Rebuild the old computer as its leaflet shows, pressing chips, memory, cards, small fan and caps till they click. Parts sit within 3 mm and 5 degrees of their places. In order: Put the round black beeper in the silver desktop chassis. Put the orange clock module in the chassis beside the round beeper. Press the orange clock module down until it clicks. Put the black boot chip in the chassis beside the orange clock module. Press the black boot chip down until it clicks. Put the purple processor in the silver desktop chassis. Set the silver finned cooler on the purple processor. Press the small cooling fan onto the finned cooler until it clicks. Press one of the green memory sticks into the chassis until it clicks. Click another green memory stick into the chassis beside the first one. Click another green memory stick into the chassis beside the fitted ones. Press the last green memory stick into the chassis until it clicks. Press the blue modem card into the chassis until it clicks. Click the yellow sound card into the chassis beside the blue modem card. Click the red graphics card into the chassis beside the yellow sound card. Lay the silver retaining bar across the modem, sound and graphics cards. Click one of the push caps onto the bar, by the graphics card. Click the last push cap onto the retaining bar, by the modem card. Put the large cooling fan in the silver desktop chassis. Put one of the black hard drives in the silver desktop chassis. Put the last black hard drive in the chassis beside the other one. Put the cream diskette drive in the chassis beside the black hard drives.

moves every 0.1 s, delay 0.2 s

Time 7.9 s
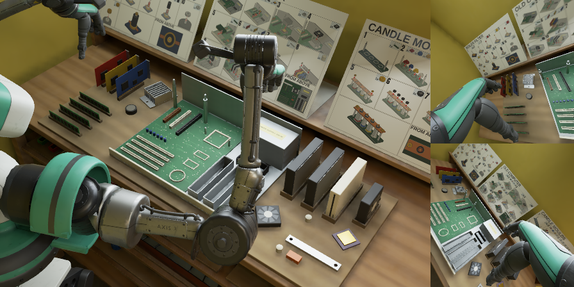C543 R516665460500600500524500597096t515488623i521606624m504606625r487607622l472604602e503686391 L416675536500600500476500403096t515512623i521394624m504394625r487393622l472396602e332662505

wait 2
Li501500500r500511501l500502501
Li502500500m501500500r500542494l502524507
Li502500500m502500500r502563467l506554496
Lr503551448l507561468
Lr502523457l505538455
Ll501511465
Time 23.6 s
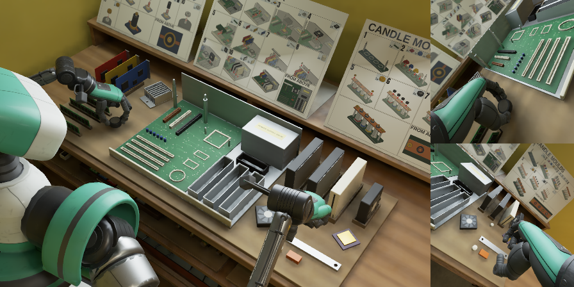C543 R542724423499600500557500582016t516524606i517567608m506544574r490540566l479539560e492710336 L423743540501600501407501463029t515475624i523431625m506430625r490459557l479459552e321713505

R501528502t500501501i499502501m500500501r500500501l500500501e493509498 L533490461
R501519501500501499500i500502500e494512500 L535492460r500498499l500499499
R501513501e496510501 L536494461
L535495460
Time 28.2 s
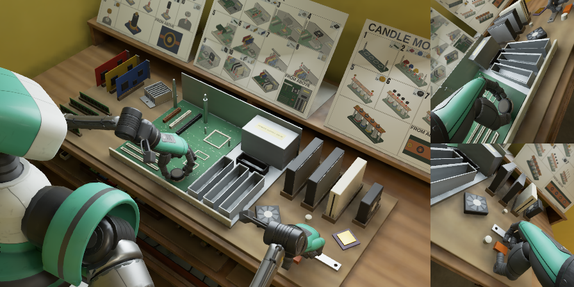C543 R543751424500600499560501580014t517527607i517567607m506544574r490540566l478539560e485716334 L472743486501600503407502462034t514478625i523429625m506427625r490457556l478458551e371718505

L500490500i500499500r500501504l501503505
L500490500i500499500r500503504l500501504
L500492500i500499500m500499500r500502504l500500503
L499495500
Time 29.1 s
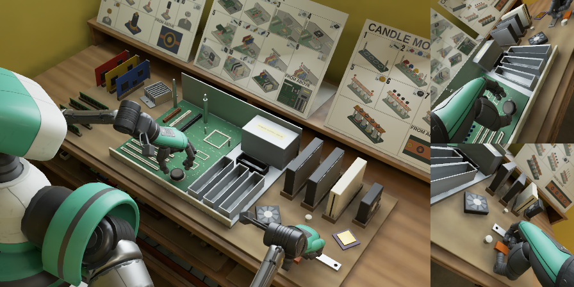C543 R543752424500600500560500580014t517527607i517567607m506544574r490540566l478539560e485716333 L472738487501600503407502462039t515480625i523426625m506425625r490461565l479460558e372716505

R500503500
R500505499
R500500500
hold
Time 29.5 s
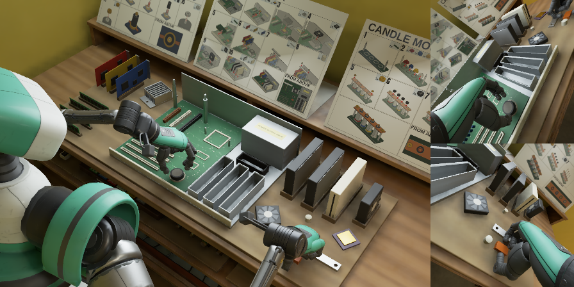C543 R543752424500600500560500580014t517527607i518567607m506544574r490540566l478539560e485716333 L472738486501600503407502462039t515480625i523426625m506425625r490460566l478461559e372716505

R500499500i499500502
hold
hold
hold
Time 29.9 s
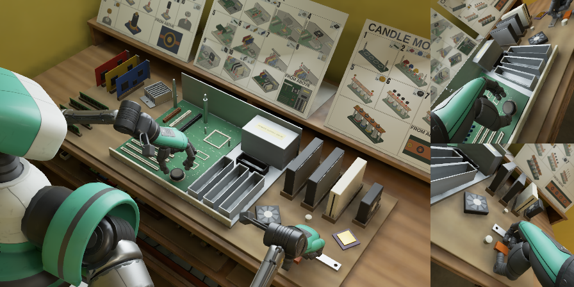C543 R543752424500600500560500580014t517527607i517567608m506544574r490540566l478539560e485717334 L472738487501600503407502462039t515480625i523426625m506425625r490460566l478461559e372716505

R500499499 L499496506500497500500
R499498499t500503499i500496499 L497493513499493500500
R499498499t501505499i501494499 L495489521498488499500
Rt500505500i501494499 L494487526498484499500
Rt500503500i501495500 L493486531498482499500
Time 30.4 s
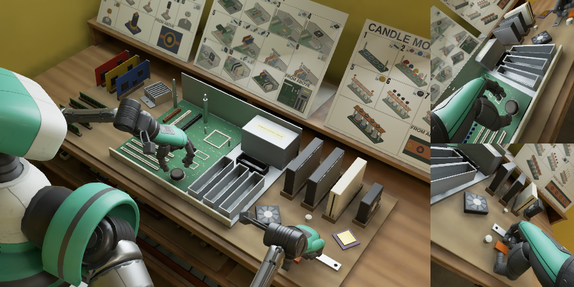C543 R543751423500600500560500580013t517527607i517567609m506544574r490540566l478539560e485717333 L471737489501600502409502458039t515480625i523426625m506425625r490460566l478461559e372715506

Ri501495500 L493486533498481499500t500503499i500497500m500498500
Rt500499500i500499500 L492488534498480499500t500509499i500491500m500492500
Rt500501499i500497498m500500499r500500499l501500499 L492488534499480499500t500514500i500486500m500487500
Rm500500498r500500497l501500497 L492490534499480499500t500517500i500484500m500484500
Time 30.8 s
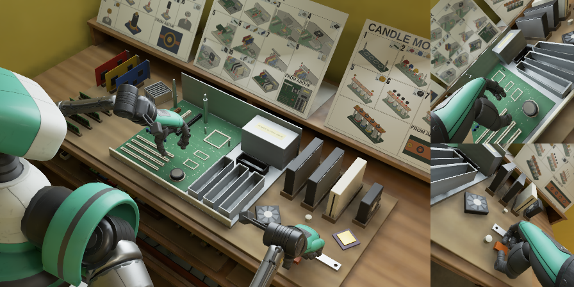C543 R543751423500600500560500580006t517531607i518560608m506544574r490540566l478539560e485717333 L468732500502600499421501438040t515481624i523425625m506425625r490460566l478461559e370713507

Rt501504498i501495498m500500497 L493490534499480498500m500488500
Rm500500497r500500497l500500497 L493492534499480498500i500494500
R500498500t500505498i501494498m500500497r500501497 L492493534499480498500
R500489500i501493497m500500497l500500498 L492494534499480498500e500492502
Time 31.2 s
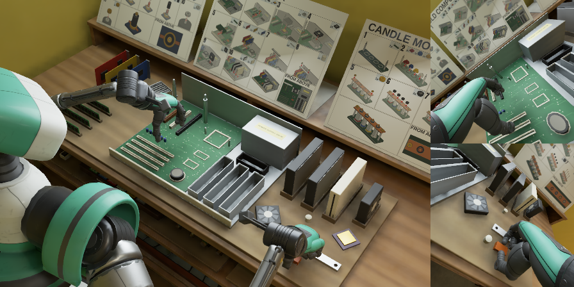C543 R543751423500600500560500580006t518531606i518560608m506544572r490540564l479539558e485717333 L465728514505600498442501419075t515498624i523408625m506408625r490460566l478461559e369711508

R498479502t500506497i501492496m500500497r500501498l500501498 L492495533499480498500e501491502
R491471511 L492496534500480498500
R481470522t500508496i501491495m500500497r500501498l500501498 L492497533500481498500
R472473533 L492498533500481498500
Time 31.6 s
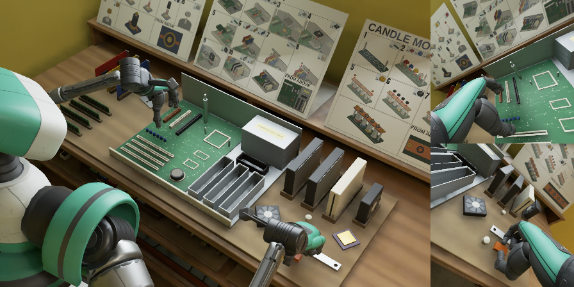C543 R543748423500600500560500580005t518532607i518560608m506544569r490541561l479539556e485716334 L462725526508600498463501407079t515500624i524406625m506406625r490460566l478461559e369709509

R467478540t500509495i502490495m500501498r500501497l500501498 L492499534500480498500
R464484543 L492501534500480498500
R463487544i502489494m500501498r500501498l500501498e532474523 L493502533500480497500
R463490544e533467528 L492504533500480497500
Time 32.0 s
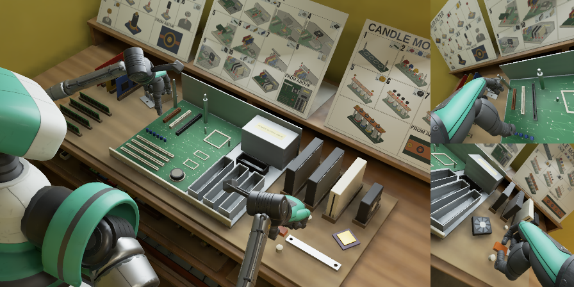C543 R534737433500600500560500580005t518532607i518560608m506544565r490542559l478541553e493712338 L459724540511599499490501401079t515500624i524406625m506406625r490460566l478461559e371707509

R462492545 L492506533501480498500
R462493546 L492506534501480498500
R462495546 L493508533501480498500
R462498546 L492510533501480498500
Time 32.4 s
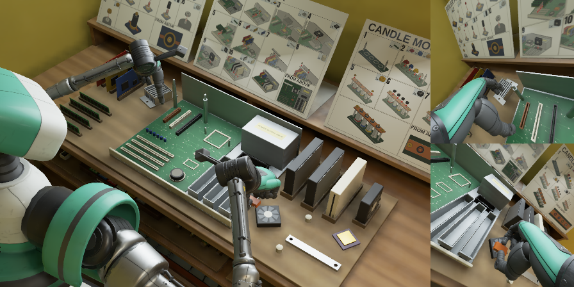C543 R517732453500600499560501580006t518532607i518560608m506545563r490543557l478542551e507700350 L456726555515599503521500402079t515500624i524406625m506406625r490460566l478461559e375705508

R462501545 L493511532502481498500
R462504545 L494511528502483498500
R462507545e504465565 L495510523502486498500
R462512545e499474566 L496507517502490499500
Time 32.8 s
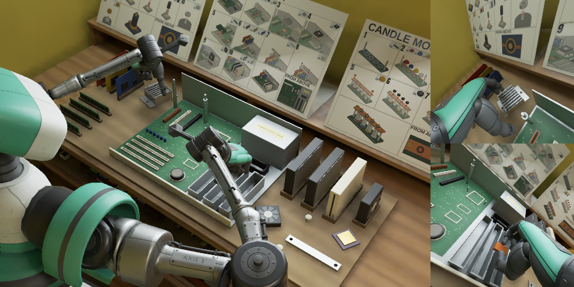C543 R504732469500600498560502580006t518532607i518560608m506545563r490543557l478542551e516682371 L453729567516598507544499410079t515500624i524406625m506406625r490460566l478461559e381702505

R464517543e493478564 L497504511501494499500
R470520535e488480555 L499502505501497499500
R477522527
R486519517
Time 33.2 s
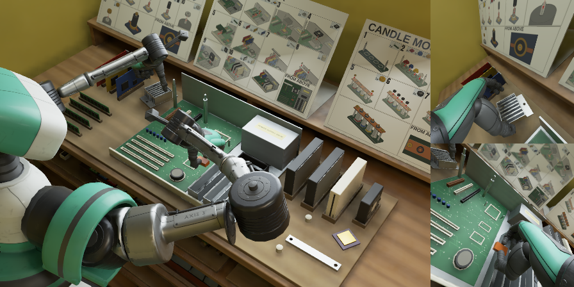C543 R487737488499600498560502580006t518532607i518560608m506545563r490543557l478542551e516669397 L451733576516598512560500420079t515500624i524406625m506406625r490460566l478461559e387699502

R493514509
R497508504
hold
R499501500501501500500
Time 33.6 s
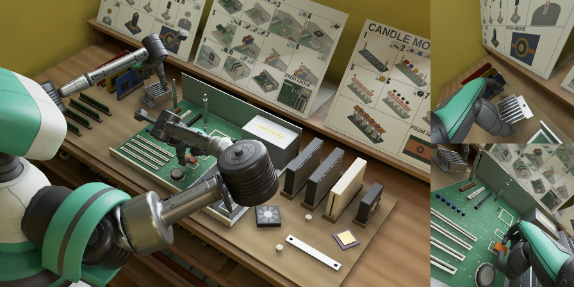C543 R480745496499600498560502580006t518532607i518560608m506545563r490543557l478542551e512667411 L451733577517598513561500421079t515500624i524406625m506406625r490460566l478461559e387699502

hold
hold
hold
hold
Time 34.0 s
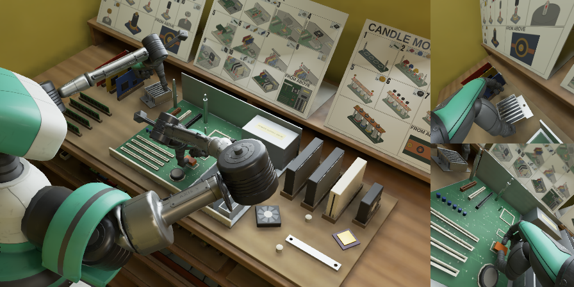C543 R479746497499600499561501580006t518532607i518560608m506545563r490543557l478542551e512667412 L451733577517598513561500421079t515500624i524406625m506406625r490460566l478461559e387699502

R501500500
R502501501
R502503502
R501505501499499501500
R500506500
R500505500500500500500
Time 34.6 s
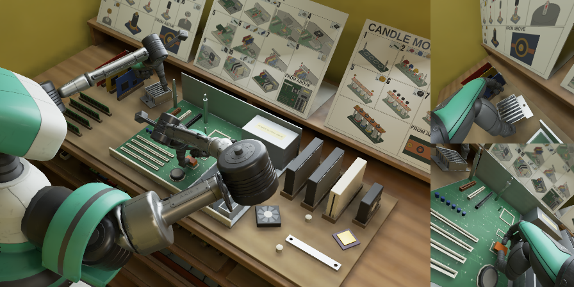C543 R480746497499600499561501580006t518532607i518560608m506545563r490543557l478542551e512667412 L451733577517598513561500421079t515500624i524406625m506406625r490460566l478461559e387699502

R500505500
R500505500
R500500500
hold
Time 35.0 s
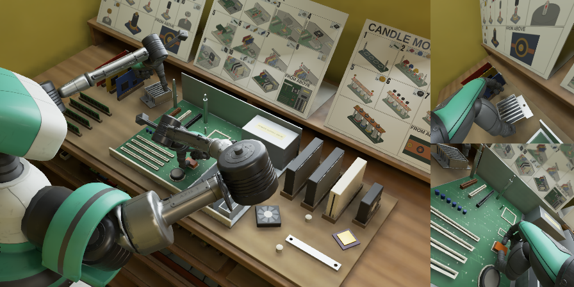C543 R480748497499600499560502580006t518532607i518560608m506545563r490543557l478542551e512668412 L451733577517598513561500421079t515500624i524406625m506406625r490460566l478461559e387699502

hold
hold
hold
hold
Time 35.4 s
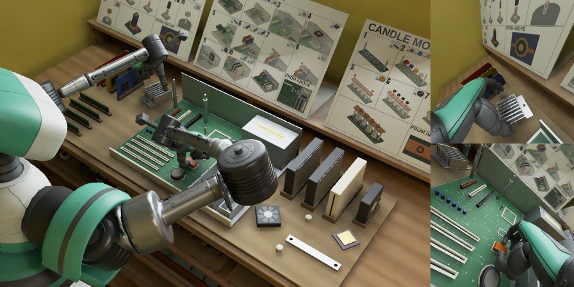C543 R480748497499600498560502580006t518532607i518560608m506545563r490543557l478542551e512668412 L451733577517598513561500421079t515500624i524406625m506406625r490460566l478461559e387699502

Rt500508496i502490495r500501499
Rt500503498i501496498r500500499
Rt500499500i500501500r500499500
Rr500500501
Rt500497500i500502500
Rt500497501i499503500
Rt500495500i499505500m500500501
Ri499505500m500499502r500499501l500499501
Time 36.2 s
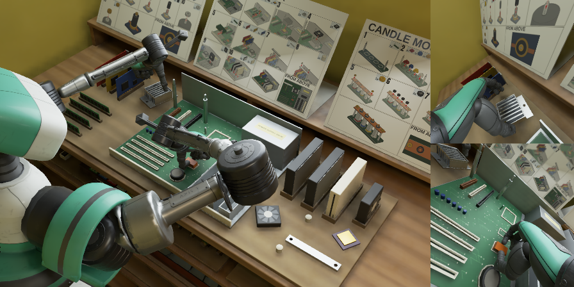C543 R480748497499600498560502580007t518531607i518561608m506545563r490543557l478542551e512668412 L451733577517598513561500421079t515500624i524406625m506406625r490460566l478461559e387699502

hold
Rr500499501l500500501
Rl500500501
hold
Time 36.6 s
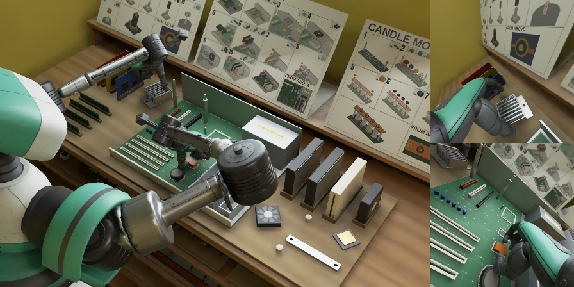C543 R480748497499600498560502580014t518526606i517566608m506544565r490542558l478541552e512668413 L451733577517598513561500421079t515500624i524406625m506406625r490460566l478461559e387699502

R500499499
hold
R500498500
R500491500
R500482500t500501500m500500501r500500501
R502484505503500498500t500502500m500500504r500500503l501498503
R504493510506500496500t500499500i500502499m500500506r500500504l501499503
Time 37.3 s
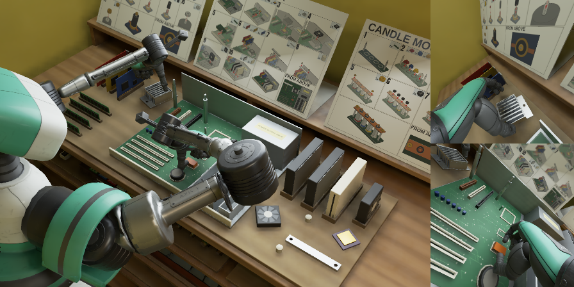C543 R480746497499600499560502580015t518526607i517567609m506544565r490542558l478541553e512668412 L451733577517598513561500421079t515500624i524406625m506406625r490460566l478461559e387699502

R505502512506500495500t499498500m500500506l500500503
R505505510505500496500m500500505l500500503
R503504506i500501500r499500502l500500502
R501502502502500499500
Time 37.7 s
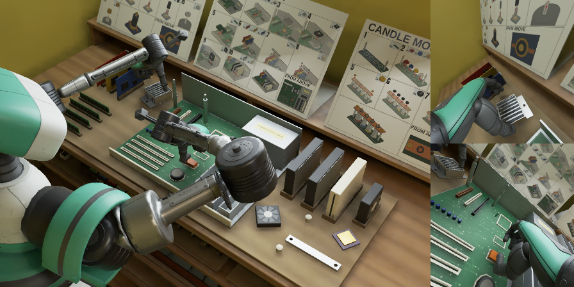C543 R482744501504600505560494580016t517525607i517569608m506544572r490542562l478540556e511666412 L451733577517598513561500421079t515500624i524406625m506406625r490460566l478461559e387699502

Rr500500502l501500501
hold
Rr500499501
R500501499r500499501l500499501
